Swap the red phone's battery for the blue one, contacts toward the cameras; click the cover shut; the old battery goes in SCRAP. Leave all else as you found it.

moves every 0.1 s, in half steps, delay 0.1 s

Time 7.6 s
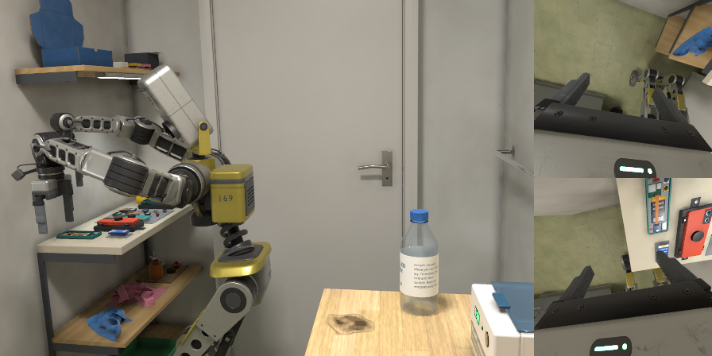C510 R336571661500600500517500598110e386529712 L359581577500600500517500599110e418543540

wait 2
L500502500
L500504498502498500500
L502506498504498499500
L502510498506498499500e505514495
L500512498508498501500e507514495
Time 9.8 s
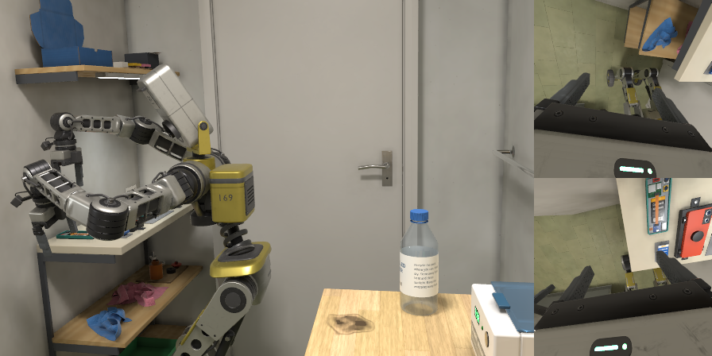C510 R336571661500600500517500598110e386528712 L352598599507596529529470591110e402568541

L488500549496516503500e453490520
L487498545494516503500e455484520
Re502502500 L489498540490514504500e459478521
L490496534489514504500e465474522
L493494528489512504500e469470521
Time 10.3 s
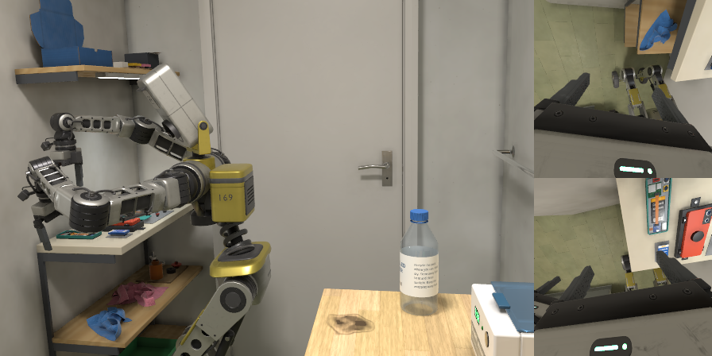C510 R336571661500600500517500598110e386528712 L349598610507598521543478587110e391564547

L492492522489510506500e471468523
L491492518487510506500e477464520
L492492514487508506500e483464517
L493492509487506506500e486472515
L495494505489504506500e490472514
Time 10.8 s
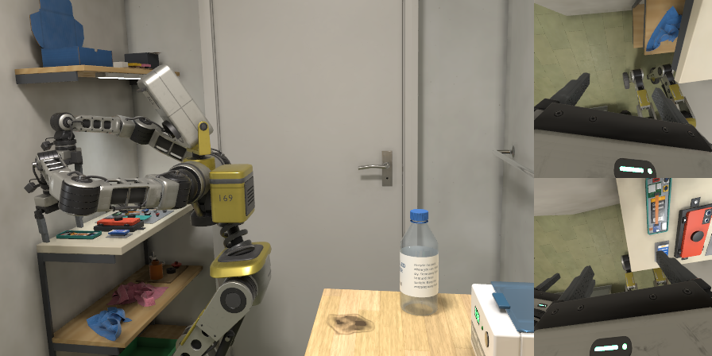C510 R336571661500600500517500598110e386528712 L347596615503600508551491585110e385555552

L494494503490504504500
L494492501490502504500e492480512
L496494501492502503500e497476509
L498496500496502503500
hold
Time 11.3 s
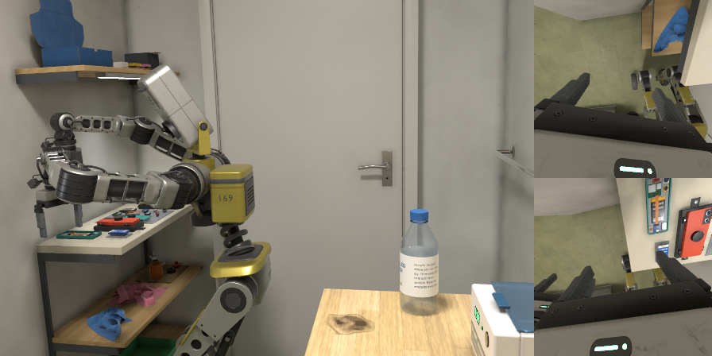C510 R336571661500600500517500598110e386528712 L346594615500600501553500584110e384549554

L500500498498500500500
hold
hold
R509504517500502500500 L501502520500500500497
R517508538500506500494 L503502542500500500490
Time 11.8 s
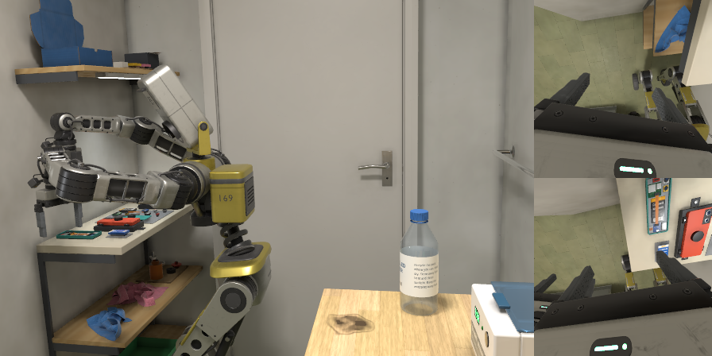C510 R337572662500600500518500598110e386528714 L346594616500600500554500584107e383549555

R527512564500512500500 L508504572
R536516583500516500496 L509506592502500500493
R542518594500516500500 L511506604e450474573
R543518596500516498496 L512506606500500500492
R542518594500516498500 L511506604
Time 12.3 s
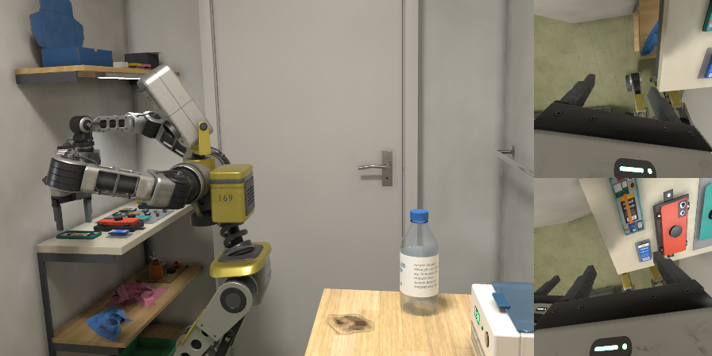C510 R347576684500600500531500595096e391525741 L348596641500600500554500584085e370543572

R542520594500516500496e544500592 L509506602500500500493
R542520594500516500500e551502585 L510506604
R542518594502516498496 L511506604502500500493
R542518592502516498500 L511506604e480492595
R542518592500516500496 L511506604502500500492e486492598
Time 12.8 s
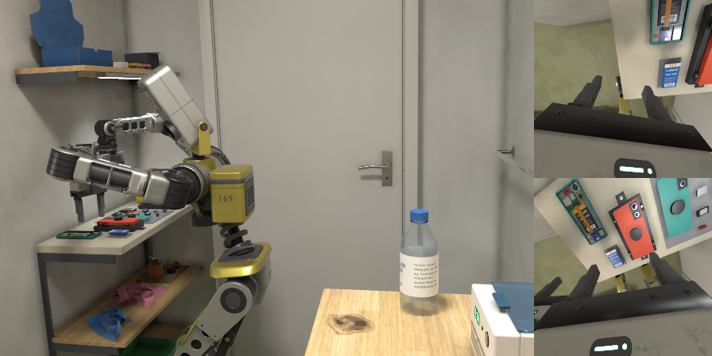C510 R358581710500600500545500589088e405527765 L351597669501600500554500584071e361541598

R542520594500516500500 L511506604e493498601
R542520594502516498495 L511506604500500502493e499504600
R542518594502516498500 L510506604e505508601
R542518594500516500496 L510506604502500500490e513508601
R540518595500516500500 L511506604
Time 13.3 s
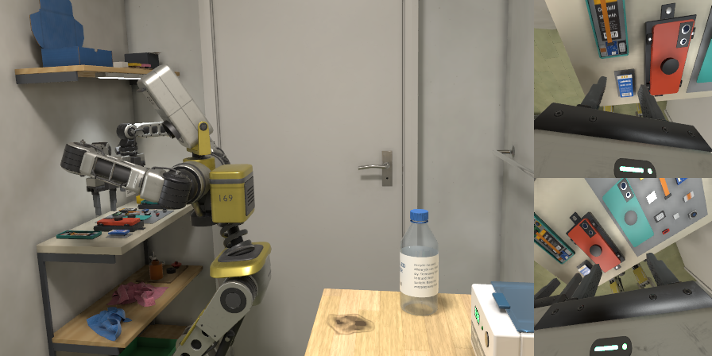C510 R370586736500600499559501581075e425536783 L354599698500600500553500585046e362542626

R542518594502516500495 L510506598
R542518594502516500500 L507504576500500502500
R539518589500516500500 L504504550
R530514570500512498500 L502502526
R520510547502508498500
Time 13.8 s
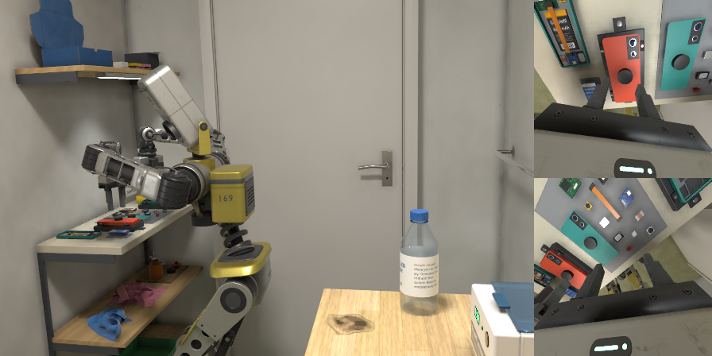C510 R381591760500600499569501572070e444551792 L356600716500600500553500585046e368545644

R510504523
hold
hold
hold
hold
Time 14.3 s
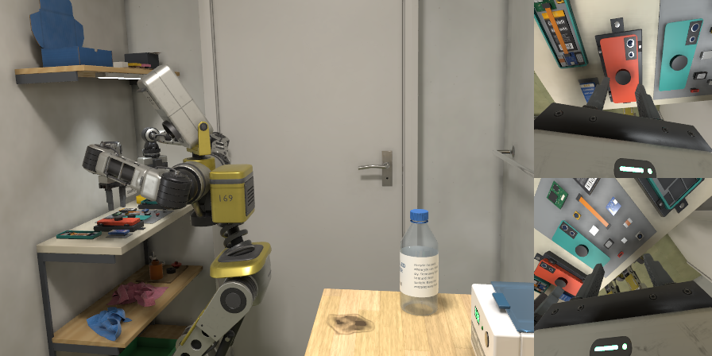C510 R382592762500600500571500571070e445552792 L356600716500600500553500585046e368545644

L500518500
L500536500
L500542500
L500536500
L500530500e498508502
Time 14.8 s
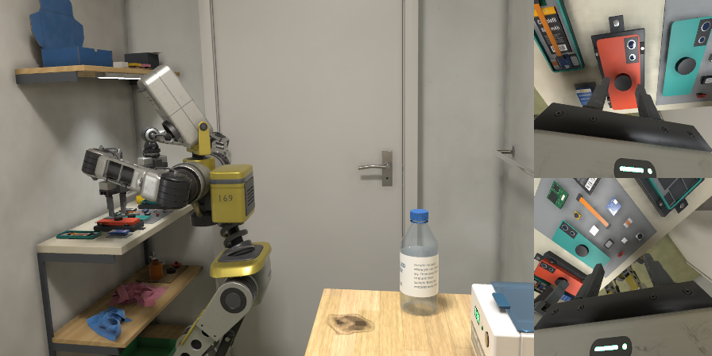C510 R382592762500600500571500571070e445552792 L356608716500600500553500585046e367549644

L500526500
hold
L502504500
L502504500500500500460
L502504500500500500460
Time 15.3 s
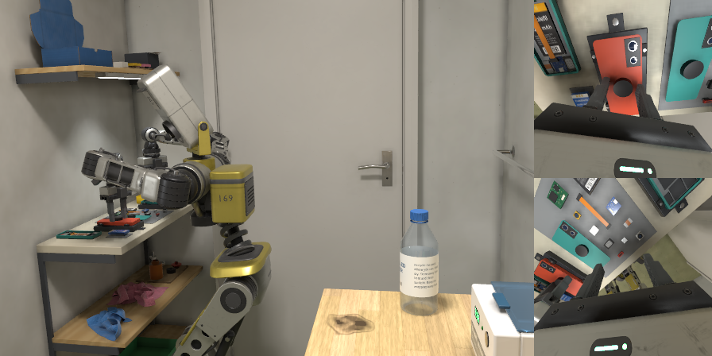C510 R382592762500600500571500571070e445552792 L356611716500600500553500585045e367550644

L502504500500500498460
L500504500500500498490
L500504500500500500490
L500504500500500500490
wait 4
R498502498500508500500 L500496500
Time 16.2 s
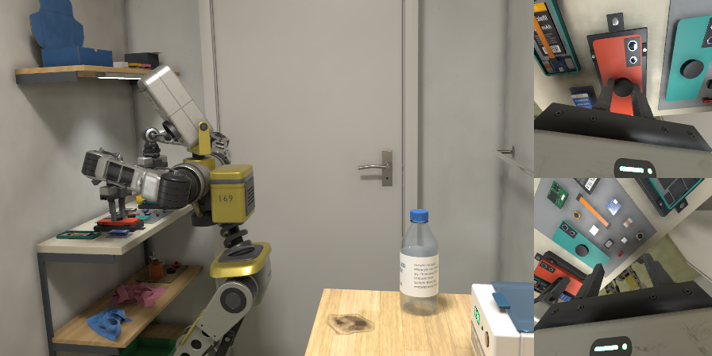C510 R382592762500600500571500571070e445552792 L356611716500600500553500585030e367550644

R497502494500516500500 L500488500
R496502490500526500500e495486497 L500478500
R494502487500534500500 L500466500
R493504483500538502500 L497458492
R488508478500538500500 L487458484
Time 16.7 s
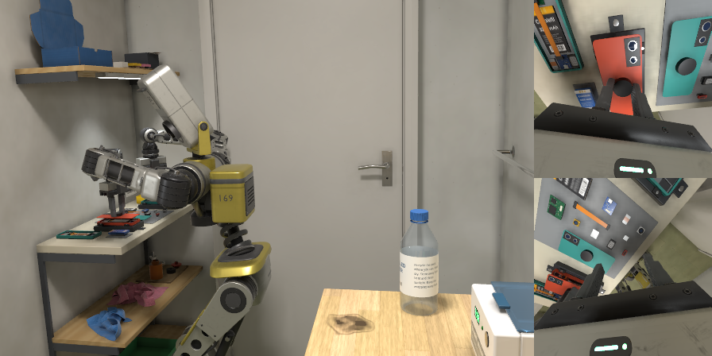C510 R381592759500600500586500550070e444550792 L356605715500600500553500585030e367547644

R479510461500538500500 L464468455
R470514440500538500500 L443484428
R462520421500538500500 L433496416e473494427
R456524410500538500500 L433502416e478498431
R454526406500538500500 L435504416e482500432
